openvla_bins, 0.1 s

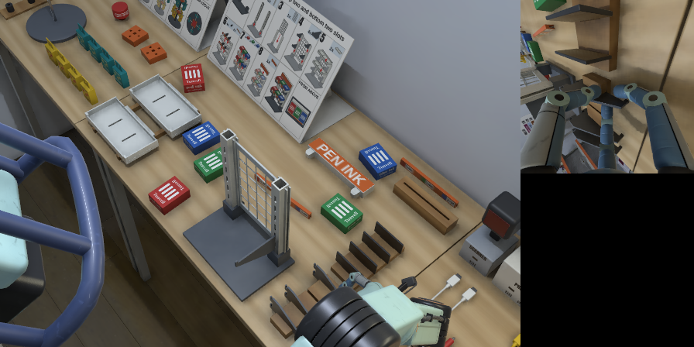R 175 260 1302, -44 1 90, 1 100 -1, 21, tips 0 -18 146, 16 9 146, -16 9 147. Base. Camera 2062, -1 -62 -79

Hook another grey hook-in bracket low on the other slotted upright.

128 128 128 128 128 128 36 128 128 128 128 128 128 128 128 128 128 128 128
